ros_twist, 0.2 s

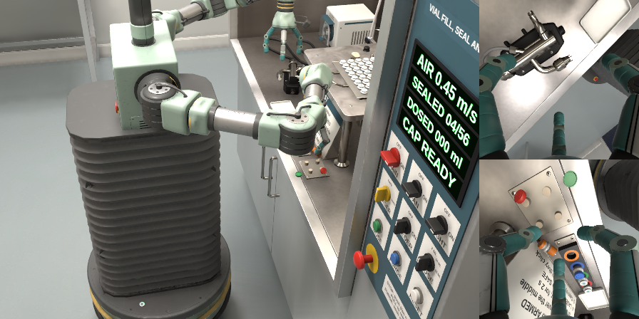R 492 -162 63, 0 0 -100, -57 82 0, 55, tips 0 -36 146, 31 18 146, -31 18 146. L 533 295 146, -7 -23 -97, -28 -93 24, 121, tips 0 68 147, 59 -34 147, -59 -34 147. Base. Camera -28 -1459 1093, 18 76 -62, 98 -22 1

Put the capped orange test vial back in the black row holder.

right_twist: {linear: {x: 0.050, y: 0.071, z: -0.007}, angular: {x: 0.00, y: 0.01, z: 0.57}}
right_gripper: {position: 0.056}
right_thumb: {thumb_x: 0.000, thumb_y: 0.000, thumb_z: 0.000}
right_index: {index_x: 0.000, index_y: 0.000, index_z: 0.000}
right_middle: {middle_x: 0.000, middle_y: 0.000, middle_z: 0.000}
left_twist: {linear: {x: 0.000, y: 0.000, z: 0.000}, angular: {x: 0.00, y: 0.00, z: 0.00}}
left_gripper: {position: 0.120}
left_thumb: {thumb_x: 0.000, thumb_y: 0.000, thumb_z: 0.000}
left_index: {index_x: 0.000, index_y: 0.000, index_z: 0.000}
left_middle: {middle_x: 0.000, middle_y: 0.000, middle_z: 0.000}
cmd_vel: {linear: {x: 0.000, y: 0.000}, angular: {z: 0.00}}
